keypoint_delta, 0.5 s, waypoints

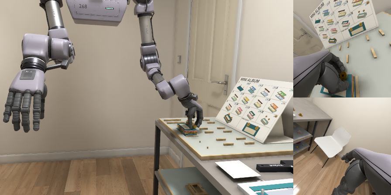R -287 162 602, 0 100 0, 23 0 -97, 96, tips 15 -12 123, 26 105 124, 5 106 125, -16 106 122, -40 102 103. L 234 290 1070, -1 100 -2, -75 -2 -66, 30, tips 15 -24 124, 23 -70 125, 5 -70 125, -11 -40 66, -27 -37 60. Base. Camera 1154, 0 15 99, 100 -3 0

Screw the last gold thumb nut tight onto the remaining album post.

R500500500500500499500500499 L501498498538501491463499516t500500500i500499500m500500500r500500500l500500500 B500500500
